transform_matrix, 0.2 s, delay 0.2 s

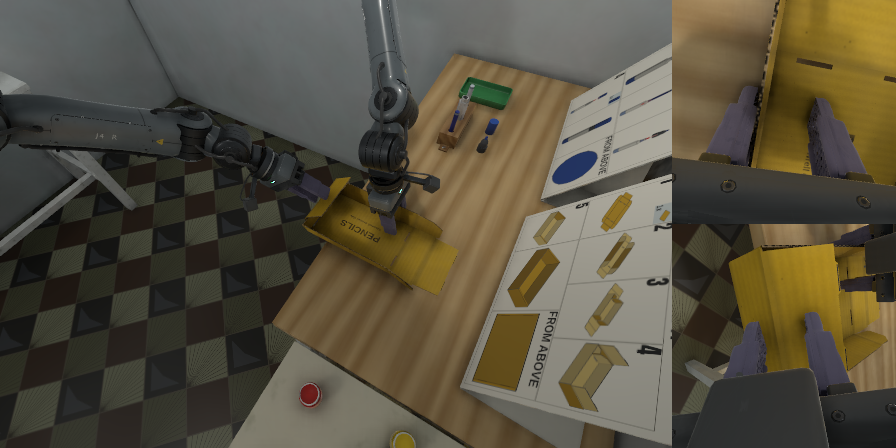R 250 -90 869, 67 33 -66, 71 -1 71, 35. L 422 -39 817, 24 2 -97, -1 -100 -3, 43. Base. Camera 530 -448 1445, -30 45 -84, 86 50 -4
right matrix: -0.228 0.705 0.671 0.250 0.944 -0.008 0.330 -0.090 0.238 0.709 -0.664 0.869; gripper: 0.035
left matrix: 0.970 -0.006 0.241 0.422 -0.012 -1.000 0.024 -0.039 0.241 -0.026 -0.970 0.817; gripper: 0.043
base: 0.000 0.000 0.000

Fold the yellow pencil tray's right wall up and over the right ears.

right matrix: -0.270 0.705 0.655 0.249 0.918 -0.016 0.396 -0.088 0.290 0.709 -0.643 0.857
left matrix: 0.970 -0.002 0.242 0.420 -0.012 -0.999 0.040 -0.037 0.241 -0.041 -0.970 0.809
